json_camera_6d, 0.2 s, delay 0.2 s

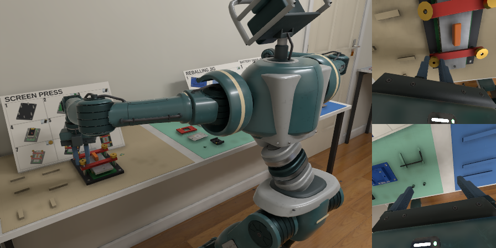R 406 -141 1465, 2 93 36, 82 -22 53, 110. L -367 130 1018, 2 93 37, 98 -10 20, 24. Base. Camera 564, -2 -93 -37
{"right": {"position": [0.406, -0.141, 1.465], "rotation": [-0.570, -0.290, 0.769, 0.821, -0.221, 0.526], "gripper": 0.110}, "left": {"position": [-0.367, 0.130, 1.018], "rotation": [-0.218, -0.362, 0.906, 0.976, -0.098, 0.195], "gripper": 0.024}, "base": [0.000, 0.000, 0.000]}

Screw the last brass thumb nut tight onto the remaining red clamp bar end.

{"right": {"position": [0.406, -0.141, 1.465], "rotation": [-0.570, -0.290, 0.769, 0.822, -0.221, 0.525], "gripper": 0.110}, "left": {"position": [-0.367, 0.138, 1.021], "rotation": [-0.218, -0.363, 0.906, 0.976, -0.097, 0.195], "gripper": 0.000}, "base": [0.000, 0.000, 0.000]}
